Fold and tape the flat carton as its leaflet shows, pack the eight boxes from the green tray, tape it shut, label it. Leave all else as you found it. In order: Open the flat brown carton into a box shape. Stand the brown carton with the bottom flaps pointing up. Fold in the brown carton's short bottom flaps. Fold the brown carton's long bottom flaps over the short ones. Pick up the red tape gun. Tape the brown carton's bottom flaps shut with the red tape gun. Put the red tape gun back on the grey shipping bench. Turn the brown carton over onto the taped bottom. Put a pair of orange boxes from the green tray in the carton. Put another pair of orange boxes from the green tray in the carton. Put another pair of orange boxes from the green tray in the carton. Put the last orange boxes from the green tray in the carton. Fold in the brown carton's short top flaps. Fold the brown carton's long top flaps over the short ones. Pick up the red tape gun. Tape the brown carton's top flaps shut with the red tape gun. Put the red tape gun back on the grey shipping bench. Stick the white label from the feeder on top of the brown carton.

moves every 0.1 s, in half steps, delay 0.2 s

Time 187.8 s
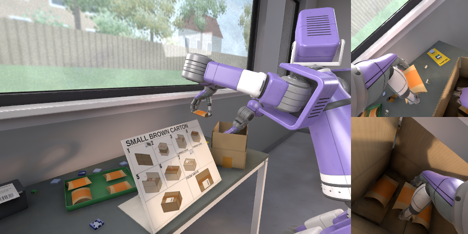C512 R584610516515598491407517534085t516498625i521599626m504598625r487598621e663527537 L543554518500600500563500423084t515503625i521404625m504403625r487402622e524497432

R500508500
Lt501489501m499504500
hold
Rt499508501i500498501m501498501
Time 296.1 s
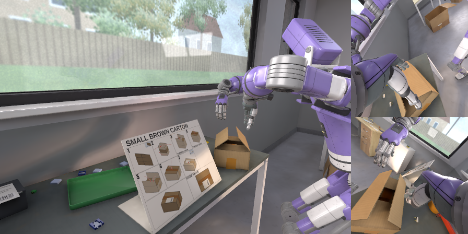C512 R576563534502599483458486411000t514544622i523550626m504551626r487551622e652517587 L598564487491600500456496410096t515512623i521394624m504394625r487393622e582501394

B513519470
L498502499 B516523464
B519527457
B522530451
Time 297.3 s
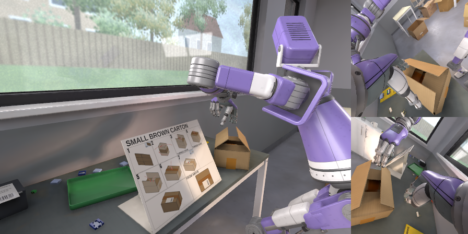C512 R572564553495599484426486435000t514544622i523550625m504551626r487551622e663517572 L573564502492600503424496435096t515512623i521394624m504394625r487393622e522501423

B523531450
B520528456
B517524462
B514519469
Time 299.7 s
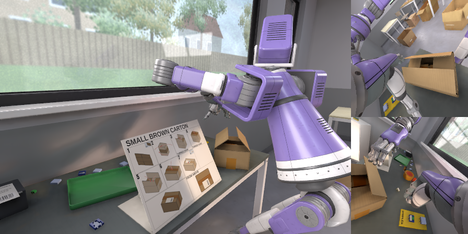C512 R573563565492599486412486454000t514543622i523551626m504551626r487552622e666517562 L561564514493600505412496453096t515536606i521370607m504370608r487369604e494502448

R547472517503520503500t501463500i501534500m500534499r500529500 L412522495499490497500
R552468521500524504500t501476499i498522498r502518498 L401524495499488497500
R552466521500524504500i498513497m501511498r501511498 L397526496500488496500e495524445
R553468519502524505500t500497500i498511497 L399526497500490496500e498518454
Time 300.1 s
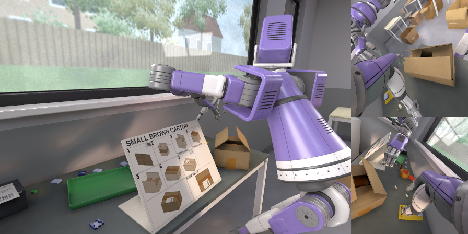C512 R582558568487598489407484467066t515505624i523584629m504587626r487585623e678515558 L544568513495600504415498447096t515536606i521370607m504370608r487369604e492508436

R554466520502526505500i499509497 L395526495499490497500
R554466520502526505500i500507497 L400528495499488497500
R554466522503524503500 L399530497499488497500
R552468521501524503500 L403534496499488497500
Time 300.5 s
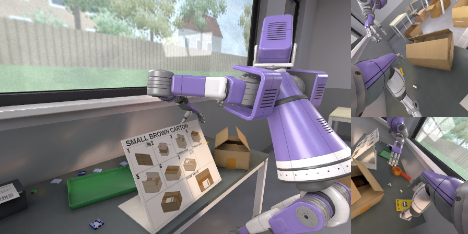C512 R593550573481598494403481484075t515502624i521592628m504591625r487592622e691514552 L523574512498600503419501441096t515536606i521370607m504370608r487369604e492513428

R552468521501524503500i500498499 L405540497499490497500
R551470519502522505500 L410548496501490498500e499514502
R549470518502522505500e540498468 L416554497501490498500e499514515
R547470517502522505500 L422560497498490499500
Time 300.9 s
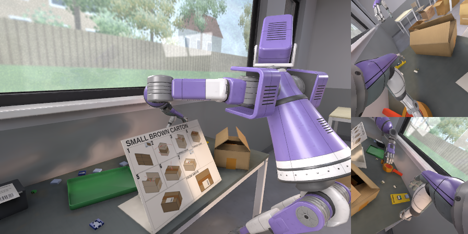C512 R604544577478598499402478501075t515502624i521592626m504591625r487592622e701514545 L503583511501600503424503435096t515536606i521370607m504370608r487369604e492517426

R546468519503522503500 L427570496498492499500
R542476518501520503500 L436572495500494500500
R535478515501516503500 L447558500501494498500
R521486508502510501500 L468536499500496500500
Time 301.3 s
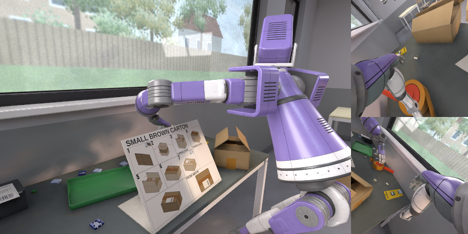C512 R613537581475597504405475516075t515502624i521591626m504591625r487592622e708514538 L488596510502600502428503431096t515536606i521370607m504370608r487369604e492523432

R509494503500504500500
hold
L500500500
Li500501501m500501501r500501501
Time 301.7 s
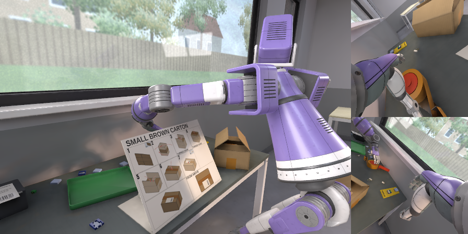C512 R616536582475597505405474520075t515502624i521591626m504591625r487592622e710514536 L484601510502600503429504429096t515536606i521370607m504370608r487369604e492525434

L497508503t500496505i500505505m500505505r500505504
L495518507i500505505
L492530510t500496504i500505504m500505504r500505504
L490538511t500498501i500504502m500501501r500502502
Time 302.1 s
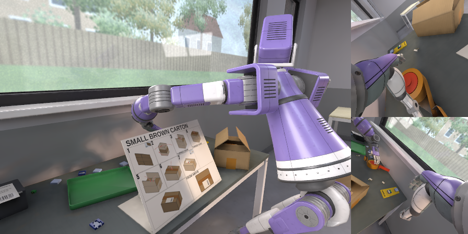C512 R616536582475597505405474520075t515502624i521591626m504591625r487592622e710514536 L483603511502600502429503429096t515533610i521374611m504373612r487373608e492527435

L489542513t500493504i500506503m500503501
L489542513t500499500i500501500m500501500e506522534
L491532507t500497502i500502501m500503501
Lt500502499i500497498m500499500
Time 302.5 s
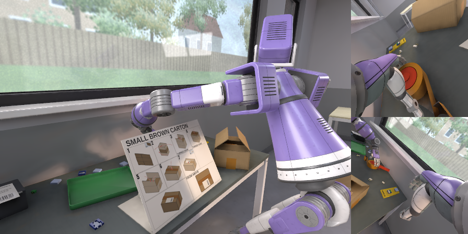C512 R616536582475597505405474520075t515502624i521591626m504591625r487592622e710514536 L481611513503600502429504429096t515528613i521379614m504376613r487375609e493532442

L500502500i500498499
Li500497499
Lm500500501
Lt500496503i500505504m500505504r500505504
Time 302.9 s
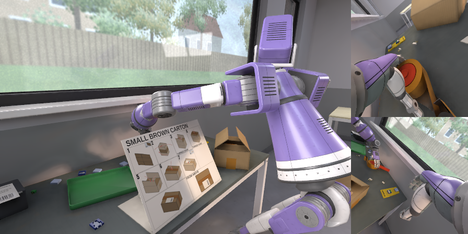C512 R616536582475597505405474520075t515502624i521591626m504591625r487592622e710514536 L480613514502600503429503429096t515530612i521375612m504376613r487375609e494533443

L499500502i500507505
L501500503i500502501m500506504r500505504
Lt500498501m500506504r500505504
L502502501i500499499r500505504
L501500503t500498501m500505504r500506504
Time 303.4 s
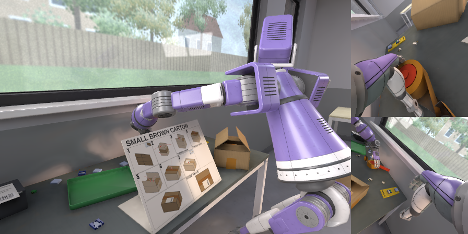C512 R616536582475597505405474520075t515502624i521591626m504591625r487592622e710514536 L480613514502600503429503429096t515526615i521379615m504382618r487380614e494533443

L503500503t500497502m500505503r500507504
Lt500496502m500506503r500507503
L502500501t500496502m500507503r500506503
Lt500496502m500501500r500505502
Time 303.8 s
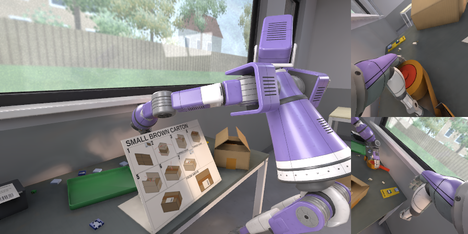C512 R616536582475597505405474520075t515502624i521591626m504591625r487592622e710514536 L481613515502600502429503429096t515523617i521378614m504387622r487388619e494533443

L500500500r500504501
Lt500498502r500504501
Lt500498502r500506500
Lt500495503r500506500
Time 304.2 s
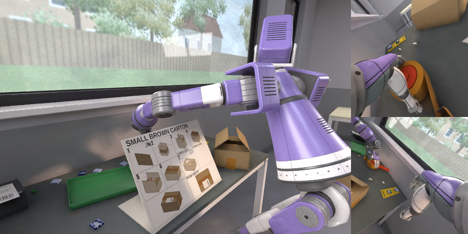C512 R616536582475597505405474520075t515502624i521591626m504591625r487592622e710514536 L481613515502600503429503429096t515519619i521378614m504389623r487394621e494533443

Li500501500r500495499
Lt500481504i500509504m500505501r500492498
Lt500465505i499516507m500510502
Lt501457502i499521507m500515502r501501500
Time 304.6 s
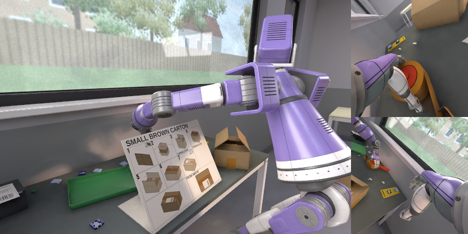C512 R616536582475597505405474520075t515502624i521591626m504591625r487592622e710514536 L481613515502600502429503429096t515517621i521379614m504389623r487393621e494533443

Lt501466501i499518505m500519502r501505502
Lm501520502
Lm501520502r500505501
Lr500501500
Lt499467501
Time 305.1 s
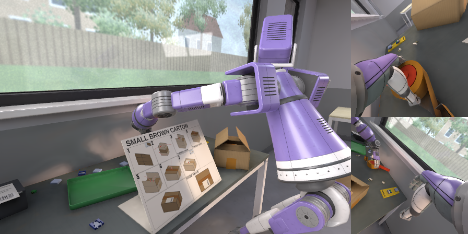C512 R616536582475597505405474520075t515502624i521591626m504591625r487592622e710514536 L481613515502600503429504429096t516505624i521388618m504390623r487392620e494532443

L500486500r501503501
L502460501
L513430500502498501500
L531410497504498501500e488446451
L547406494504496501500e492444442
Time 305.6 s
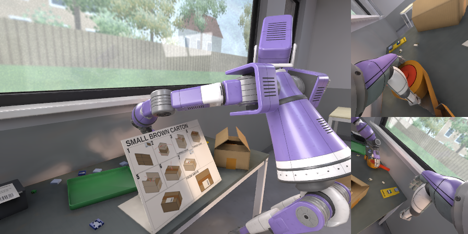C512 R616536583475597505405474520075t515502624i521591626m504591625r487592622e710514536 L482606515502600503430503429096t516505624i521388618m504390623r487392620e493529440

L558408492504494501500e496452441
L565412492506494502500e500460442
L567410493506494502500
R500498500502502501500 L568416495506494502500
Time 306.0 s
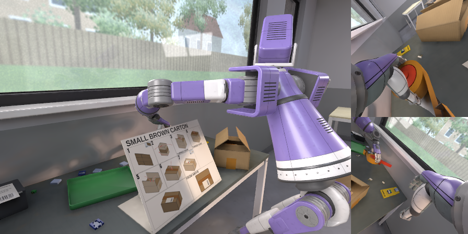C512 R616536582475597505405474520075t515502624i521591626m504591625r487592622e710513536 L493587513500600506432504426096t516505624i521388618m504389623r487392620e492518427

R496490500506502502500 L568418506507494505500
R492484505512504502500 L570424519511494506500t498467500i500515505m501520502
R488478508516506502500 L570428535514494507500
R486474510520506503500e500500500 L571432544516496508500e500470517
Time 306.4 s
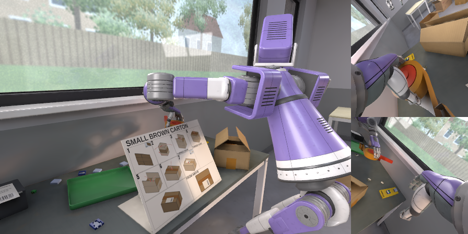C512 R615534583474596510406472520075t515502624i521591626m504591625r487592622e710513536 L507570515496599511436505424096t516505624i521387617m504389623r487392620e492513420

R484472509522506504500 L574434547516496508500
R484470509522506504500 L574434547515494510500
R484468509522508504500 L574432549515494510500
R484472509522508504500 L572438548517494511500e505458549
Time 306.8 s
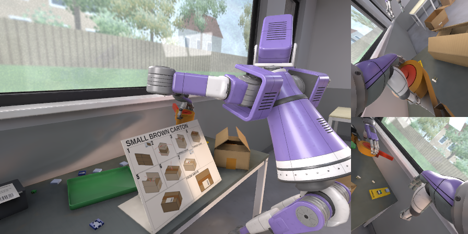C512 R612528586473593525408467520075t515502624i521591626m504591625r487592622e710513536 L522556525488597521438509422096t516504624i522386617m504389623r487391620e492506426

R482472508524508505500 L576442549519494511500t498469500i499517505m501522502r500505502e509454557
R482470508524506505500 L581450551521496512500e512458566
R483470511524506505500 L584460555522496515500e514468578
R483472511522508504500 L584470555524494515500t497469500r501501500e519480588
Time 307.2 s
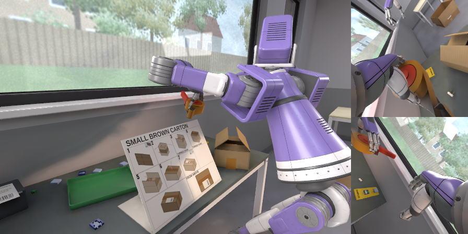C512 R608522588472586542410461519075t515502624i521591626m504591625r487592622e709513537 L538545536479592533440514421096t516504624i522387617m505389623r487391620e494497438

R483472511522508504500 L584472557528494517500e528486598
R481468510524508505500 L585470557530496517500e536488603
R483470511524508505500 L585472557528496517500r501505502e548488607
R486474510522506504500 L577474552524496515500e551492598
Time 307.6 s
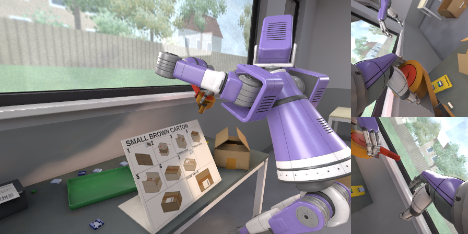C512 R605515591472577557412456517075t515502624i521591626m504591625r487592622e707512539 L555538548466581548441521422096t516504624i522387617m505389623r487391620e500493459

R488480508518504503500 L565478543520496514500e547492579
R492488504512504502500 L539488527514496509500r500501500e532498550
R496492500 L517492511r501500500e514496520
hold
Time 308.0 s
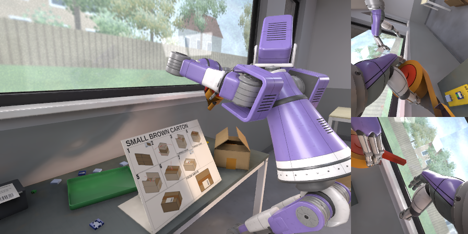C512 R602510593473569567414452515075t515502624i521591626m504591625r487592622e705511541 L568534558458570557441526424096t516504624i522387617m505389623r487391620e509492475

Lt497470500i498517505r501504501
hold
B498499503
B494496510
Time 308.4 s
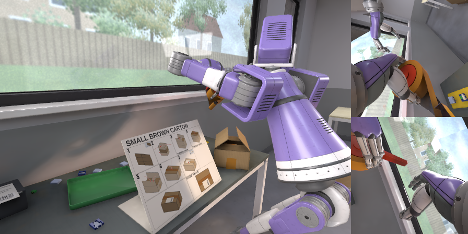C512 R602510593473568568414451515075t515502624i521591626m504591625r487592622e705511541 L568534558457570557441526424096t516504624i522387617m505389623r488391620e509492476

B489492520
B484488530
B478484540
B473480549
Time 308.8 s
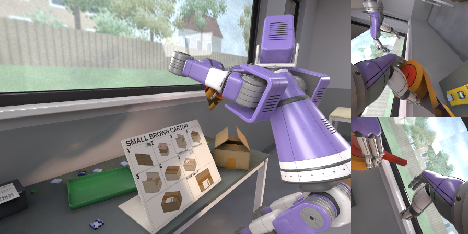C512 R599510591470568566413451510075t515502624i521591626m504591625r487592622e705511543 L567534553455570555445526421096t516504624i522387617m505389623r488391620e512492468

B469477556
B464474565
B462472569
B460469574
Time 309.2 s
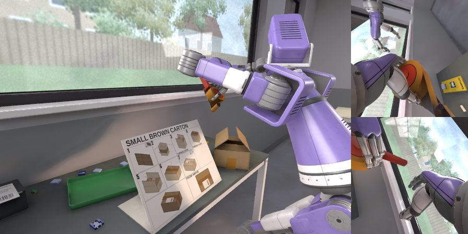C512 R590510580459568561413451496075t515502624i521591626m504591625r487592622e702511551 L565534538446570547459526413096t516504624i522387617m505389623r488391620e525492445

B459468578
B457466581
B455465583
B455466583
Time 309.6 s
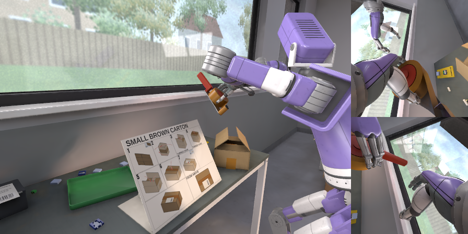C512 R581510563447568550416451476075t515502624i521591626m504591625r487592622e697511560 L566534517437570534479527406096t516504624i522387617m505389623r488391620e548492417

B456466582
Lt497471500m500523502r501505501 B458467579
B460468576
B462471571
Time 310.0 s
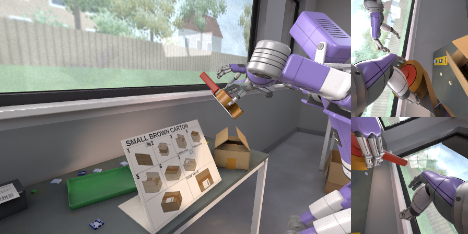C512 R577510544436568536424451457075t515502624i521591626m504591625r487592622e690511569 L573534495431570518502527404096t516504624i522387617m505389623r488392620e579492394

B464473566
L500498500 B468477558
B473480551
B477484542
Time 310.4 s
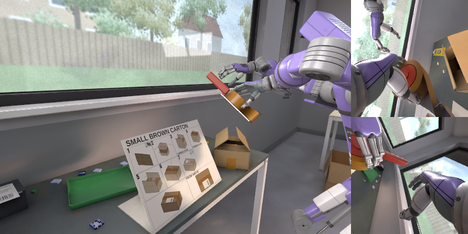C512 R577510528431568523434451443075t515502624i521591626m504591625r487592622e683511574 L582534480429570504521527406096t516504624i522387617m505389623r488392620e608492382

B483488531
B487491522
B493495512
hold
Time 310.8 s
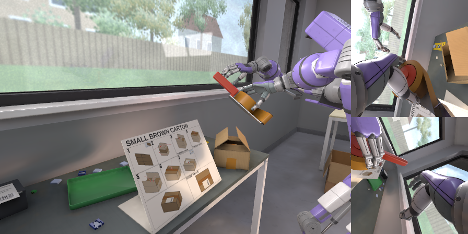C512 R577510520429568516440451437075t515502624i521591626m504591625r487592622e678511576 L588534472429570497530526408096t516504624i522387617m505389623r488392620e623492377

Li497517505m500524502r501505502
hold
hold
Li498517505r502503501
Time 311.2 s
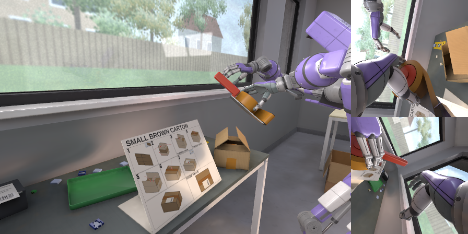C512 R577510519429568515440451436075t515502624i521591626m504591625r487592622e678511576 L588534472429570496531526409096t516504624i521387617m505389624r487392620e624492377

hold
hold
R491492490501500498500 L490498505493508506500
R480484480500500494500 L476498512485516512500
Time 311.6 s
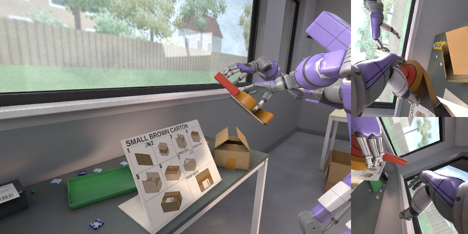C512 R577510519429568515440451436075t515502624i521591626m504591625r487592622e678511576 L588534472429570496531526409096t516504624i521387617m505389624r487392620e624492377

R469476469500500489500 L461500518477522517500
R462474465500500489500 L454500519473526520500
R461472462500500489500 L452498521472528524500
R463470461500500489500 L452500521470528523500e502476522
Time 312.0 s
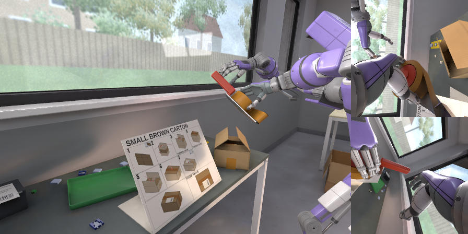C512 R571506514433573515437455436075t515502624i521591626m504591625r487592622e667507573 L581534475421561497515514402096t516504624i521387617m505389624r487392620e624490379

R463470463500500487500 L454500521471530521500e503474527
R460474464500500489500 L454498519473528522500t495471500r502503501e503476527
R458494474501500492500 L463498514479522518500e503480520
R460516487500500494500 L477500511485514512500e502486518
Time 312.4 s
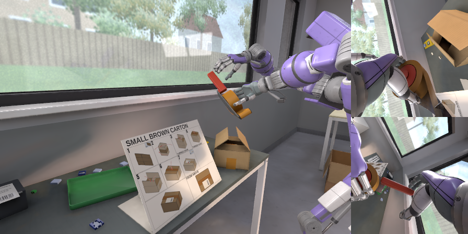C512 R564500506440578515433461436075t515502624i521591626m504591625r487592622e654501565 L570533480412548503493494400096t516504624i521387617m505389624r488391620e624485385

R465530498 L490496505e501494509
R473534505 L499498502499502502500e501498503
R485522505
hold
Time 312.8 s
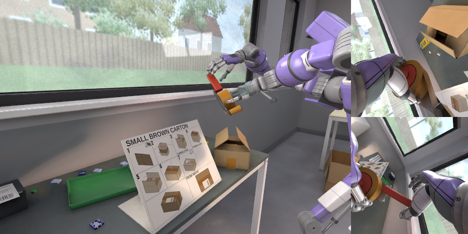C512 R556505504442580515432463436075t515502624i521591626m504592625r487592622e649502562 L567533481410544506487486402096t516504624i521387617m505389624r488391620e624483387

L500496500
hold
R498502499
R493512502
R486524503
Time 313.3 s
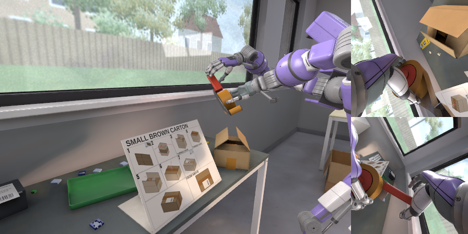C512 R555506505442580515432463436075t515502624i521591626m504592625r487592622e649502562 L567533481410544506487487402096t516504624i521387617m505389624r488391620e625483387

R478536507501502498500
R473544509501504496500
R471546509502506494500e486506491
R473544509502504494500e488502491
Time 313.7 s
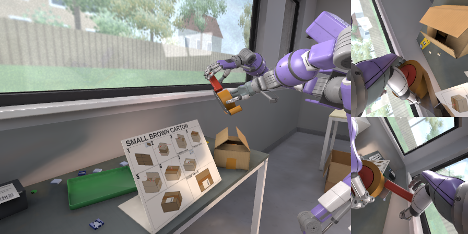C512 R552512506443581516431464437075t515502624i521591626m504592625r487592622e648505561 L567533481410544506487487402096t516504624i521387617m505389624r488391620e625483387

R478532507501502496500e491506495
R483526506
R490514503
hold
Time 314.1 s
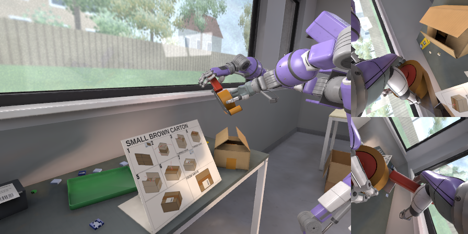C512 R547520508446582518429467438075t515502624i521591626m504592625r487592622e645506560 L567533481410543506487487402096t516504624i521387617m505389624r488391620e624483387

hold
hold
hold
Rt501501500i500501500
Rt516509502i500509498m500504500r500501500
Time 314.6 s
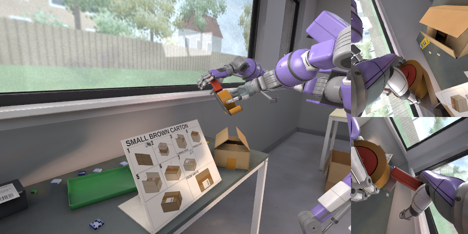C512 R546522508446582518429467438075t515502624i521591626m504592625r487592622e645506560 L567534481410544506487486402096t516504624i522387617m505389624r488391620e624483387

Rt545534495i502522494m500515500r499510499
Rt556559478i504541480m500542492r498525495
Rt537576459i505542474m500550483r496543483
Rt499572454i504527480m500539481r496537482
Rt490549464i502511489m500521484r498521486
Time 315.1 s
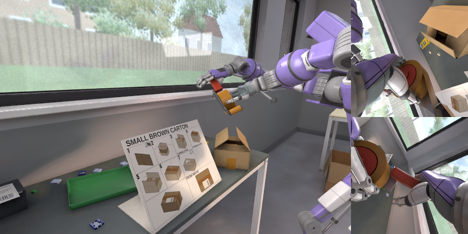C512 R546522508446582518429467438065t566543615i524623614m504621623r486610619e645507560 L567534481410544506487486402096t516504624i521387617m505389624r488391620e625483387

Rt485539471m500506495r499510491 Lt500470501i498515505r501502501
Rt490531477i499481514m500492506r500503497 Lt504463500i498514504m498514501r499499499
Rt491519489i496431518m500450522r501476515
Rt478512495i494404485m501403500r505421514
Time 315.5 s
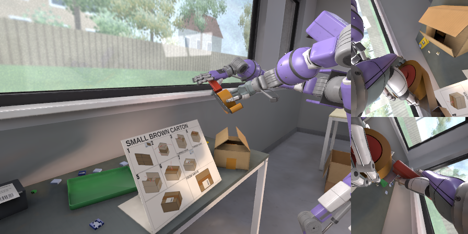C512 R545523510444579523430470435065t574565601i527641599m504651605r483642601e646507560 L567533480410544505487485402096t512506624i523388618m507390624r489391621e625482387

Rt466501501i495425451m501404453r507399474 Lr500504501
Rt467499500i497468452m501443442r505428444
Rt480498499r503474445 Lt498465499i498517505
Rt489500499i500500489 Lt495466499m500516501
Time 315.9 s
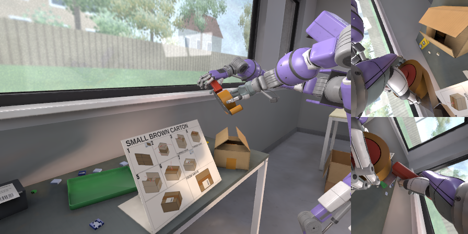C512 R545522509444581520431468435000t549567604i521542580m505543590r489547599e646507560 L567533481410544506486486402096t518504624i522386617m505388623r487392620e625483387

Rt494500498i500500488m500500494r500501490
Rt496500498i500501487m500501493r500501490 Lt495476501i500513504m500512501r501502501
Rt498498498i500502487m500501493r500501489 L499502502t499492501i500504502m500504501r500501500
Rt499499498i500502486m500502492r500502489 L498502499t501500500i500499500m499500500r500499500
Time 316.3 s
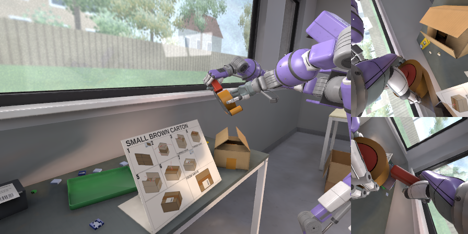C512 R545522509445582519429467438000t534565602i520540574m505538571r490537566e645507560 L567533481410543506487487402096t517503624i522386617m506388623r487392620e625483387

Ri501503485m500502492r500502489 Lt500501500i500499499m499499499r500499499
R504496495t500500499i501504485m500502491r500503488 Lt500502500i499499499m499499499r500498499
Rt500501499i501504485m500503491 Lt499502500i499499498m500498498r500497498
Ri501505485m500504491r500505489 Lt499503500i499494495m500495496r500494496
